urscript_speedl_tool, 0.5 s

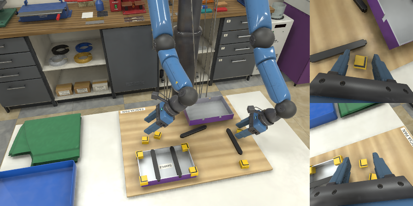R -41 717 638, -70 71 -1, -2 0 100, 56. L 377 803 676, -57 80 20, 32 0 95, 56. Base. Camera 840, -1 68 74, 100 2 0

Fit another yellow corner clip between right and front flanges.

speedl(in_tool([0.000, 0.000, 0.000, 0.00, 0.00, 0.00]), a=5) # right
rq_move(104) # right
speedl(in_tool([0.001, 0.002, 0.000, 0.00, 0.00, 0.00]), a=5) # left
rq_move(254) # left
set_base([0.000, 0.000, 0.000])
